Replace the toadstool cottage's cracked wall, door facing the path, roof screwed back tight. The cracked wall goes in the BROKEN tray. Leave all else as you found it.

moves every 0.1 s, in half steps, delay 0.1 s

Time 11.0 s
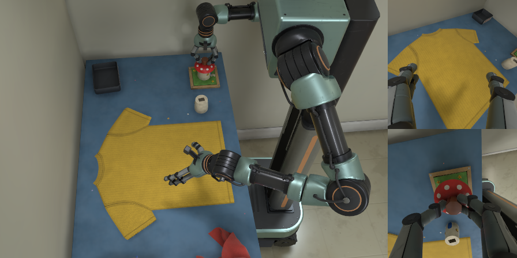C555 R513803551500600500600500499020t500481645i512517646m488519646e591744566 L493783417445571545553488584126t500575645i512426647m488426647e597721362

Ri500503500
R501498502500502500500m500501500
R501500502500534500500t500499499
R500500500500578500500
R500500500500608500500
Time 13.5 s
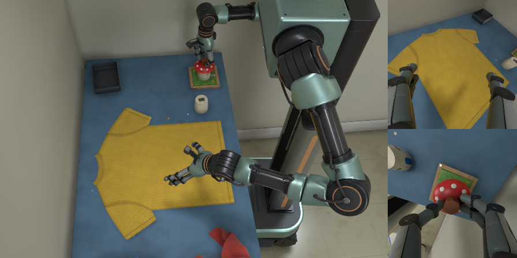C555 R513803551500600500459500591029t500476645i512523646m488523646e591744566 L493783416445571545553488584126t500575645i512426647m488426647e597721362

R503498501500620500500
R503500501500618500500
R500500500500616500500t500501500m500499500
R500500500500596500500t500510500i500491500m500491500
R500500500500566500500t500512500i500489500m500489500
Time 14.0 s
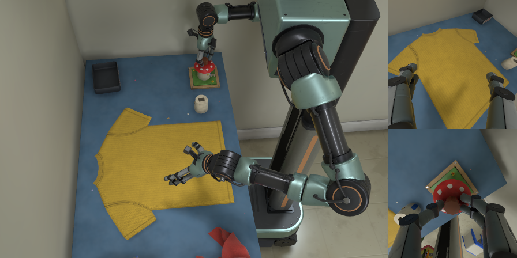C555 R513803551500600500557500582029t500477645i512523646m488522646e591744566 L494783416445571545553488584126t500575645i512426647m488426647e597721362

R501500502500536500500t500507500i500489500m500490500
Rt500502498i500501499m500500499
R501500502500502500500t500507495i500499498m500496497
Rt500513493i500496496m500493495
Rm500493497
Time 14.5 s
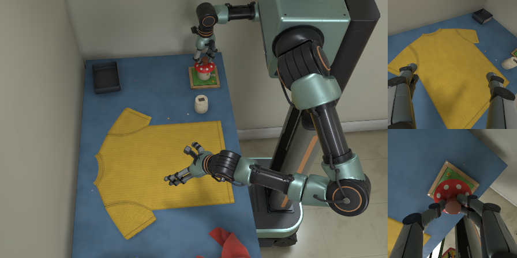C555 R513803551500600500574500567018t500482645i512517646m488517646e591744566 L493783416445571545553488584126t500575645i512426647m488426647e597721362

Rt500513496i500492498m500490497
hold
R503498501501466502500
R503498501501420502500
R501498502500390500500
R501498502500382500500
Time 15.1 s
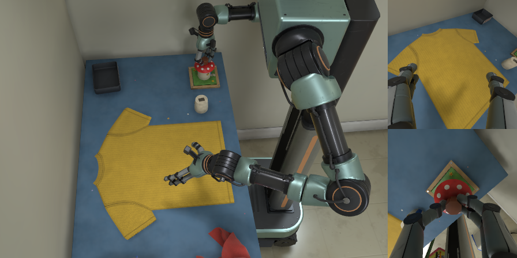C555 R513803551500600500555500584016t500483645i512516646m488517646e591744565 L493783416445571545553488584126t500575645i512426647m488426647e597721362

R501498502500380500500
R501500502500380500500
R498500501499378498500
R498498501499376498500
R498498501498380501500
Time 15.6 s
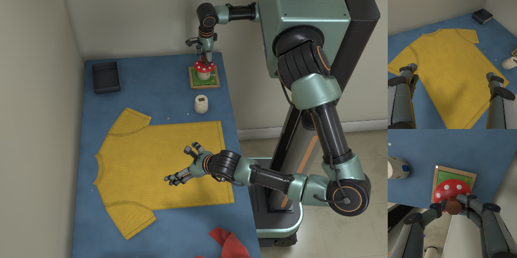C555 R513803551500600500454500589016t500483645i512516646m488517646e591744565 L494783416445571545553488584126t500575645i512426647m488426647e597721362

R498500501498380501500
R501500502500378500500
R499498503500378500500
R498498501500378500500
R498498501500380500500
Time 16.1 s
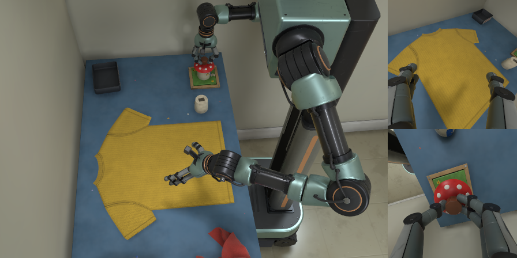C555 R513803551500600500400500503016t500483645i512516646m488517646e591744566 L494783416445571545553488584126t500575645i512426647m488426647e597721362

R500498500500378500500
R500500500499380498500
R499500498499380498500
R499498498500378500500
R501498497500380500500
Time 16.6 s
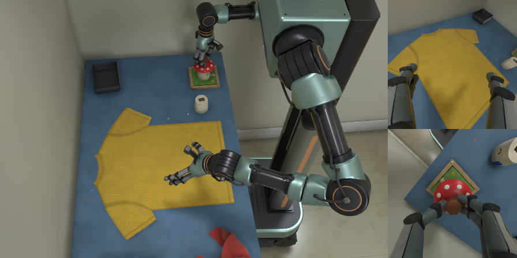C555 R513803552500600500449500414016t500483645i512516646m488516646e591744566 L494783417445571544553488584126t500575645i512426647m488426647e597721362

R502500499500378500500
R500498500500380500500
R500498500500378500500
R502498499500378500500
R502498499500380500500
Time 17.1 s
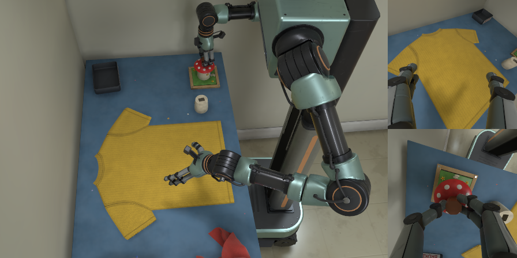C555 R513803551500600500551500414016t500483645i512516646m488517646e591744566 L493783417445571545553488584126t500575645i512426647m488426647e597721362

R503498501500380500500
R503498501500380500500t500511496m500491497
R503498501500412500500t500505498i500497499m500496499
R500496500500458500500t500499500i500501500m500501500
Rt500498500i500502500m500502500
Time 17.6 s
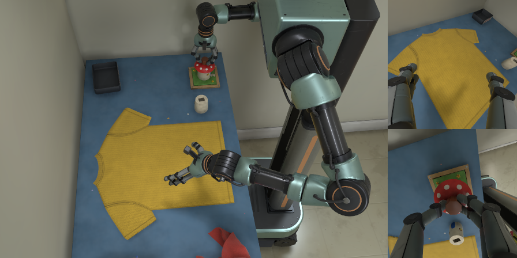C555 R513803551500600500600500494017t500483645i512516646m488517646e591744566 L493783416445571545553488584126t500575645i512426647m488426647e597721362

R501498502t500497500i500503500m500503500
Rt500497500i500504500m500504500
Rt500497500m500504500
Ri500502500m500502500
Rt500498500i500501500m500501500
